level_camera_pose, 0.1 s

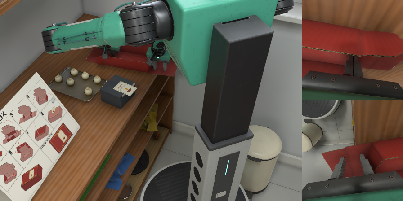R 38 1159 1449, 7 97 23, -96 0 28, 40. L -200 1163 1564, 12 91 41, -96 0 28, 1. Base. Camera 1999, 0 69 72, 100 1 0
R510790612507597523404500528040 L450791641512591541404500528001 B500500500

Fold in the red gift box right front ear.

R502790617503599512404499528040 L450794641511591540404500528000
